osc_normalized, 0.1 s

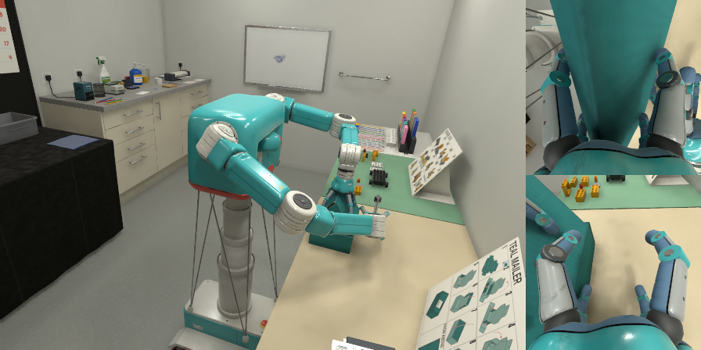R 540 2 863, 2 89 -46, 69 -34 -63, 110, tips 0 -62 124, 61 0 124, 0 61 123, -61 0 123. L 411 -3 903, -4 1 -100, 73 69 -2, 126, tips 0 72 123, 72 0 124, 0 -72 123, -72 0 123. Base. Camera 474 -1134 1511, -28 87 -41, 94 33 5

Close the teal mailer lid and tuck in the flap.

[0.000, 0.000, 0.000, 0.000, 0.000, 0.000, -0.74, 0.000, 0.000, 0.000, 0.000, 0.000, 0.000, 0.000, 0.000, 0.000, 0.000, 0.000, 0.000, -0.002, -0.001, 0.004, 0.000, 0.000, 0.000, -0.83, 0.000, 0.000, 0.000, 0.000, 0.000, 0.000, 0.000, 0.000, 0.000, 0.000, 0.000, 0.000, 0.000, 0.000, 0.000]
